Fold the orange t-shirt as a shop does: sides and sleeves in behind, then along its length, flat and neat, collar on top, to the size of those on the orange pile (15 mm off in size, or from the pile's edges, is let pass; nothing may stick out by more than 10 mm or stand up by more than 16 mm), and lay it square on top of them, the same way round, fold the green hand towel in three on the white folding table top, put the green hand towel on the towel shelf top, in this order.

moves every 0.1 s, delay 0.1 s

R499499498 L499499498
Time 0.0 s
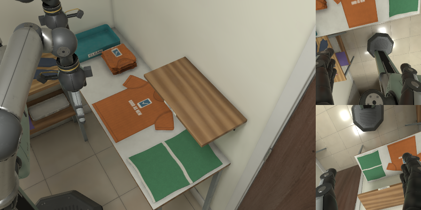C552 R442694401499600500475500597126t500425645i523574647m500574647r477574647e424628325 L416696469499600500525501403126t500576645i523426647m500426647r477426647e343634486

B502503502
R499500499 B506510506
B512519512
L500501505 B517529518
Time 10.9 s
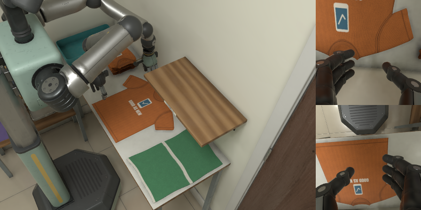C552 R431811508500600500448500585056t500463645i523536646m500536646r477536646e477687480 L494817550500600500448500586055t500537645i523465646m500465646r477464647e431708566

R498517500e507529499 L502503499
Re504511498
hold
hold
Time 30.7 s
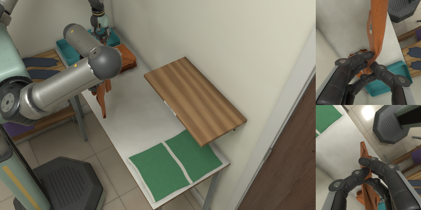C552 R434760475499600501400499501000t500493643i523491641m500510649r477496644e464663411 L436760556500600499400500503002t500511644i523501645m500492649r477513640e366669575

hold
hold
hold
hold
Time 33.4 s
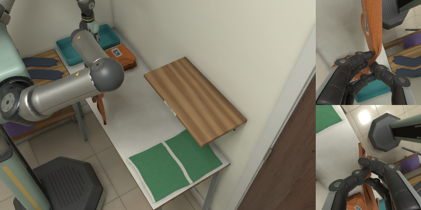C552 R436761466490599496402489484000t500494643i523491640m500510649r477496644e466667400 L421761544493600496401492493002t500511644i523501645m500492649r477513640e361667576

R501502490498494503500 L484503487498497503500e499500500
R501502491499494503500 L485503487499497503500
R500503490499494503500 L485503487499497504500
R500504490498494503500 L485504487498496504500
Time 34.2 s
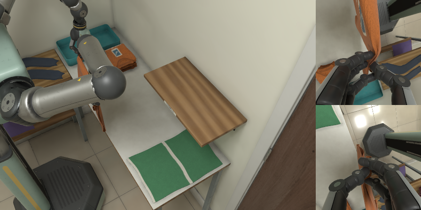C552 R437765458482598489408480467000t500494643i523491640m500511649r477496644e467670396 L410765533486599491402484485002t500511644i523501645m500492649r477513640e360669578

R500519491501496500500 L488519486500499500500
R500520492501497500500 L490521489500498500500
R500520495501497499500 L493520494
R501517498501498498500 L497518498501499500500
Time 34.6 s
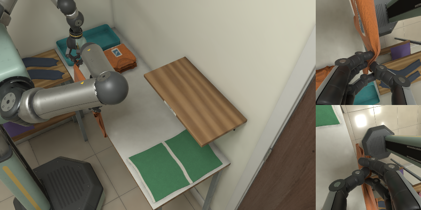C552 R437773454482598490410479462000t500494643i523491640m500511649r477496644e469674395 L405773528486599491403484483002t500511644i523501645m500492649r477513640e363674579

R503516501502499497500 L500517500501498499500
R506516503503500496500 L503517503502498498500
R508516505503500495500 L507517506502498498500
R511515506503501495500 L510516507501497499500
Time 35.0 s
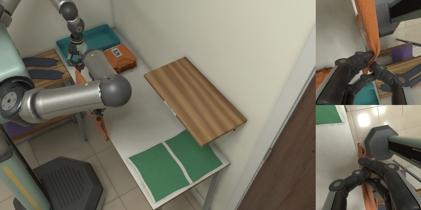C552 R439780454486599492410484459000t500494643i523491640m500511649r477496644e471678396 L406780528487599492403486481002t500511644i523501645m500492649r477513640e366678580

R513515507502501496500e502505507 L512515509501497499500
R515514509502500496500 L513515510502498498500
R517514510503500495500 L515516511502498498500
R517514511503500495500 L516515511502498498500
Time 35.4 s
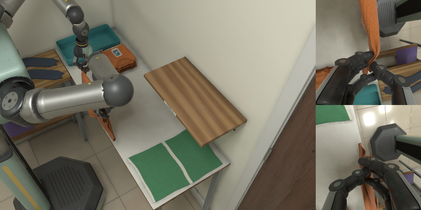C552 R445787458492600495409490459000t500494643i523491640m500511649r477496644e472681399 L412787531490599493403489477002t500511644i523501645m500492649r477513640e369683580

R518514511503501495500 L517514512502498498500
R519513511503501495500 L518514513502498498500
R520513511503500496500 L518515513501498498500
R520514512503500496500 L518515513501497499500
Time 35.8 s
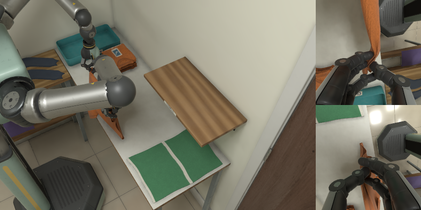C552 R453794463498600499409498459000t500494643i523491640m500511649r477496644e474685402 L420793536493600495404492473002t500511644i523501645m500492649r477513640e373687579

R519513512503501495500 L517514512502497499500
R518513511503501495500 L517514512502498498500e512506494
R518513510503500496500 L516514512502498498500
R516513510503500496500 L515514511502498498500
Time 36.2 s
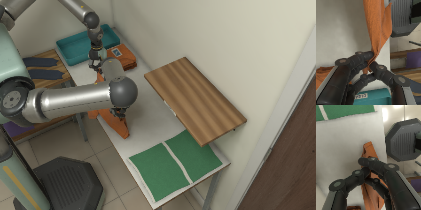C552 R461800468504600502409505459000t500494643i523491640m500511649r477496644e475689404 L429800541495600496405494470002t500511644i523501645m500492649r477513640e377691577

R515513509502500495500e501505510 L513514510502498498500
R514513508502501495500 L512513509501498498500
R513512508503501496500 L511513508501498498500e507515498
R512511508503500496500e503517500 L510513508502498498500
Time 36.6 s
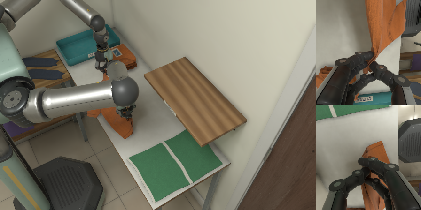C552 R468806472510599505409511459000t500494643i523491640m500511649r477496644e475692408 L436806545497600498406497467002t500511644i523501645m500492649r477513640e381695575

R512512507503500495500e503522499 L511513508502498497500
R512512506503501495500e502518501 L510513508502498497500
R511510506503501496500 L509511508502498498500
R511510507503500496500 L509511507501498498500
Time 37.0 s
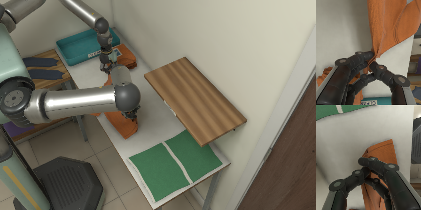C552 R474812475515598509410518459000t500494643i523491640m500511649r477496644e476699408 L441812548501600500407501464002t500511644i523501645m500492649r477513640e383700575

R510510506503500496500 L509511507501498498500
R510510505502501496500 L508511507502498498500e505515497
R510509506502501496500 L507511506e503519500
R509509506503500497500 L507510507501499498500e503513499
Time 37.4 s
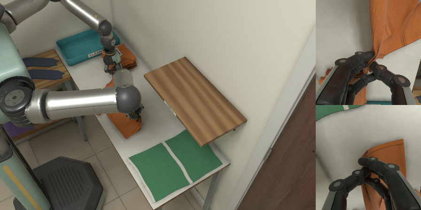C552 R478816477520597512411523460000t500494643i523491640m500511649r477496644e477703409 L445816551503600502408504461002t500511644i523501645m500492649r477513640e385704574

R508508505503500497500 L507509507501498498500e505508497
R507506503502501497500 L505507505e506507496
R504503502 L502504502
L500500501501500499500
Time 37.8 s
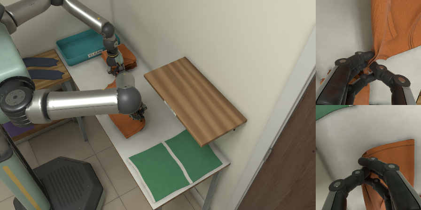C552 R482821480524596515412528461000t500494643i523491640m500511649r477496644e477706410 L449821553505600503409506459002t500511644i523501645m500492649r477513640e386708573

hold
hold
hold
R502501501501500499500 L500502502
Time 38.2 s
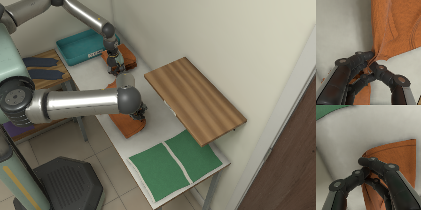C552 R482821480525596515412529461000t500494643i523491640m500511649r477496644e477706410 L450821553506600503409507459002t500511644i523501645m500492649r477513640e386709573

R505504502501500498500 L502505503
R507506503501501498500 L504507504501500500500
R507507504502501497500 L506508505501500499500
R508508505502500497500 L507509505
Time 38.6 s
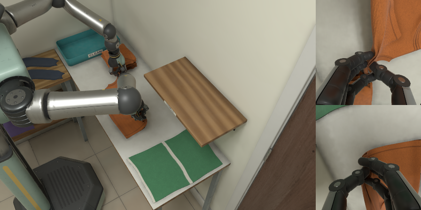C552 R485823481527595516413531461000t500494643i523491640m500511649r477496644e477707411 L452823555507600504409508459002t500511644i523501645m500492649r477513640e387710572

R509509505502500497500e499514501 L507510506501500499500
R511509506502500496500e500518498 L508511506501500498500
R511510506503501496500e499518499 L509511507501500498500
R511510506503501496500e499512503 L510510508
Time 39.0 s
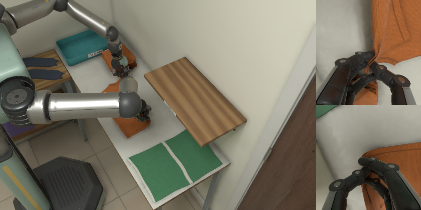C552 R489828484531593518415536462000t500494643i523491640m500511649r477496644e477713411 L456828557509599505409510459002t500511644i523501645m500491649r477513640e389714570

R511511507503501496500 L509512507502500499500
R512510507502501497500 L509511508
R511510506502500497500 L509511508501500499500
R511509506502500497500 L508510508501500499500
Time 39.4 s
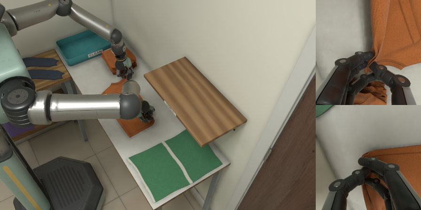C552 R494833487535591521416541463000t500494643i523491640m500511649r477496644e476717413 L461833560510599506409512459002t500511644i523501645m500491649r477513640e392718566

R510509505502500497500 L508509507501500499500
R510508505502501497500 L508508506
R508506505502501497500 L506507506501500499500
R507505504 L505506505
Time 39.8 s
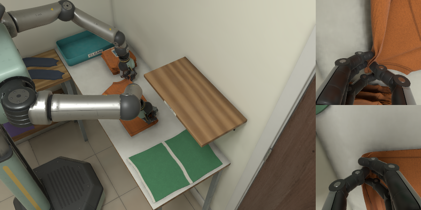C552 R498837489538589523418544464000t500494643i523491640m500511649r477496644e476721415 L466837562511599507410513459002t500511644i523501645m500491649r477513640e395722562

R506504504502500498500 L503505504
L501502502
hold
hold
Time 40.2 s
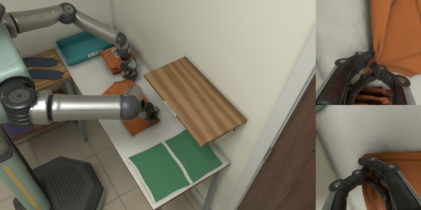C552 R500839490540588524419547464000t500494643i523491640m500511649r477496644e475723416 L468839563512599507410513459002t500511644i523501645m500491649r477513640e397725560

R500498499500501500500
hold
hold
R501498501i500500501r500493496 L499500502t500479488i500509495r500499501
R502498501501501499500t500509494i500509503m500488494r500503499 L500500502t500488493i500500498m500511494r500489504
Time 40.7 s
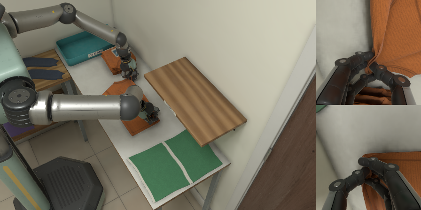C552 R500839490540588524419546464000t500494643i523491640m500511649r477496644e475723416 L468839563512599507410514459002t500511644i523501645m500491649r477513640e397725560

R503498501t500490500i500525506m500506497r500515501 L501499502t500507499i500482501m500492497r500477506
R503498501501500499500t500476502i500536505m500512497r500527502 L502499502t500520501i500476501m500481498r500465505
R503497502501500498500t500473503i500530504m500520499r500525502 L502499502t500523502i500479501m500483498
R502497502t500480502i500519501r500520501 L502499501t500518502i500481501m500484500r500482501
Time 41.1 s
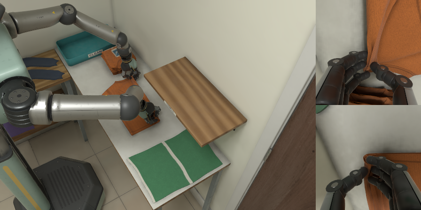C552 R501839491541588525419547465011t500486643i523512646m500515646r477509645e475723416 L469839564512599507410514459014t500516643i523487646m500485647r477493645e397725559

R502497502501500499500t500490500m500510500r500512500 L502499500t500509501i500489501m500492500r500487501
R502498502501500499500m500503500e499506499 L502499500t500503500i500494500
R503498501501500499500t500499500r500503500e499508496 L502499501
R502498501501500499500e499507497 L502499501
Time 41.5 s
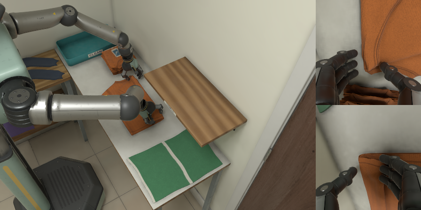C552 R503838492543587526420549465045t500468645i523530647m500530647r477529646e475723415 L470839565512599507410514459044t500532645i523470647m500470647r477472647e398726557

R502497502501500498500 L502499500
R501498501 L502499500
R502498501501500499500 L502499502
R502498501501500499500 L501499501
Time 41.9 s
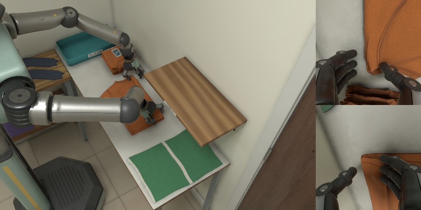C552 R504838492544586526421551466045t500468645i523531647m500530647r477530646e475725414 L472839565512599507410514459045t500532645i523469646m500470647r477470647e400727555

R501498501 L501499500
R501498501500500499500 L501499500
hold
hold
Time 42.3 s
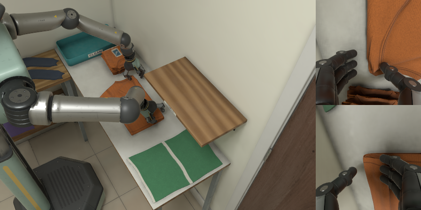C552 R505837493545585527421552466045t500468645i523531647m500530647r477530646e475725414 L473839566512599507410514459045t500532645i523469646m500470647r477470647e401728553

hold
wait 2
R498499500 L497498500
hold
hold
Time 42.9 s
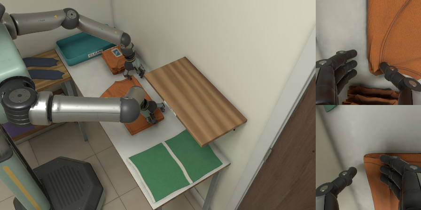C552 R505837493545585527422552467045t500468645i523531647m500530647r477530646e475725414 L473839566512599507410514459045t500532645i523469646m500470647r477470647e400727554

hold
R496493498500500501500t500498500i500502500m500503500r500503500 L498492499t500503500i500498500m500497500r500497500
R493487496499500502500 L497486498
R491482495499500502500t500498500i500502500 L496481497i500498500
